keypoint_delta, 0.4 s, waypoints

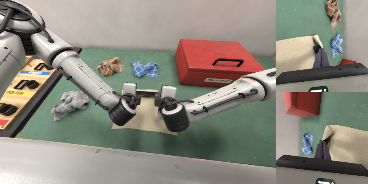R 122 422 295, 8 64 76, -8 77 -64, 2. L -22 425 311, 9 64 76, 8 -76 64, 2. Base. Head 6 54. Camera 1268, 0 81 58, 100 0 0

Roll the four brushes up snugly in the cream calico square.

R498503493504484510503502498 L500503493500480513498505496 B500500500
